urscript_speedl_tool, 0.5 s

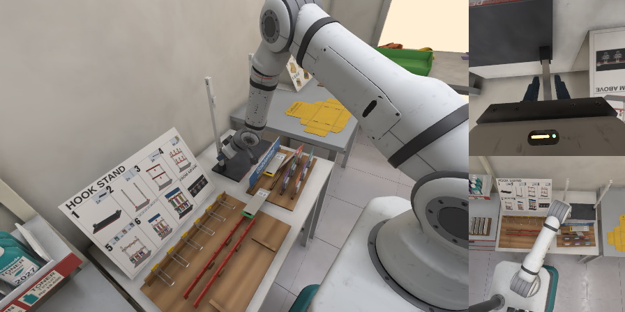R -97 591 711, -56 73 39, -57 0 -82, 31. Base. Camera 1415, -5 64 76, 100 8 0

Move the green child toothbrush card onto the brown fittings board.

speedl(in_tool([0.008, 0.003, -0.084, -0.10, 0.06, 0.36]), a=5)
rq_move(115)
set_base([0.000, 0.000, 0.000])
